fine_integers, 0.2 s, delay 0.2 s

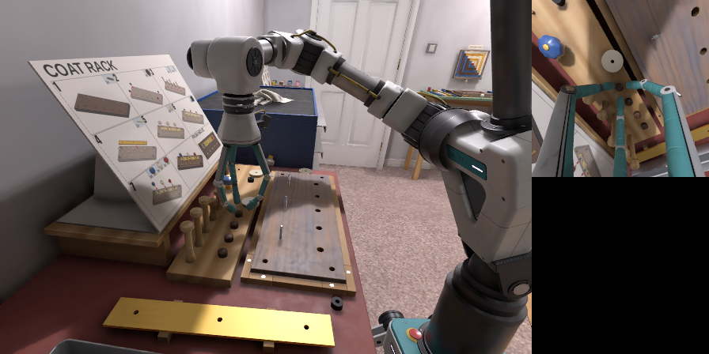R 604 -24 48, 0 0 -100, -38 92 0, 27, tips 0 -20 199, 17 9 200, -17 10 200. Base. Camera 551 505 362, 0 -91 -42, -100 -1 3
60383,-2440,4791,6085,-30815,-36,2681,0,-1993,19939,1733,950,19973,-1706,991,19974,0,0,0

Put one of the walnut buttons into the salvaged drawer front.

60371,-2429,2899,6087,-30811,-36,2733,0,-1991,19959,1769,958,19982,-1732,1018,19983,-2,20,1
